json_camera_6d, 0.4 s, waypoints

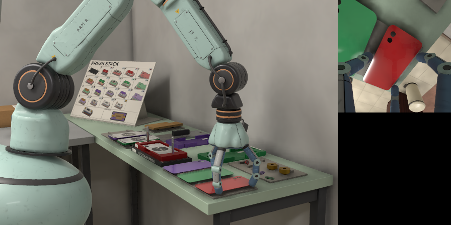R 145 167 1044, 2 98 18, 47 15 -87, 96, tips 0 -56 147, 48 29 146, -48 28 147. Base. Camera 374, -2 -98 -17
{"arm": {"position": [0.145, 0.167, 1.044], "rotation": [0.884, -0.105, 0.456, 0.468, 0.147, -0.872], "gripper": 0.096, "thumb": [0.000, -0.056, 0.147], "index": [0.048, 0.029, 0.146], "middle": [-0.048, 0.028, 0.147]}, "base": [0.000, 0.000, 0.000]}

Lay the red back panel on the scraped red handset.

{"arm": {"position": [0.145, 0.167, 1.044], "rotation": [0.881, -0.098, 0.462, 0.472, 0.142, -0.870], "gripper": 0.064, "thumb": [0.000, -0.039, 0.147], "index": [0.038, 0.022, 0.146], "middle": [-0.038, 0.022, 0.147]}, "base": [0.000, 0.000, 0.000]}
